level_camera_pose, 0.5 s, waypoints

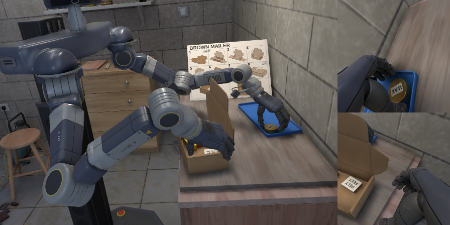R 68 408 642, -8 90 43, 99 2 14, 72, tips 15 4 124, 21 91 125, 4 90 125, -12 91 122, -27 92 108. L 359 525 960, 15 99 2, -70 9 71, 63, tips 15 -8 125, 21 -86 125, 3 -86 126, -13 -86 121, -28 -88 109. Base. Camera 1390, -4 41 91, 100 9 0
R517602411492590543599502514072t500500500i500500500m500500500r500500500l500500500 L590631490515599502430509571063t500500500i500500500m500500500r500500500l500500500 B500500500

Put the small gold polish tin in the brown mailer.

L590632490514599503430508571049t501490499i500505500m501503499r500504500l500504500
